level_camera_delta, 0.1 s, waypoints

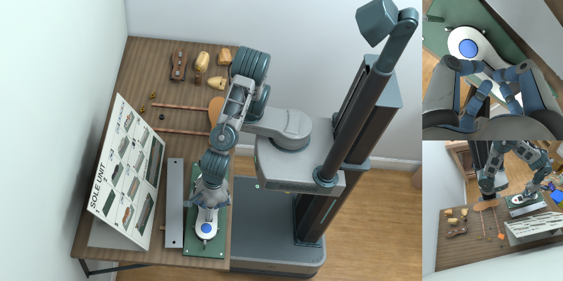R 82 1298 670, 0 100 0, 6 0 100, 47, tips 0 -33 156, 14 0 150, 0 33 157, -13 0 150. Base. Camera 1357, 5 81 58, 100 -7 0

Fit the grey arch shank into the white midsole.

R500505500500500500485t500511496i500500500m500481493r500500500 B500500501
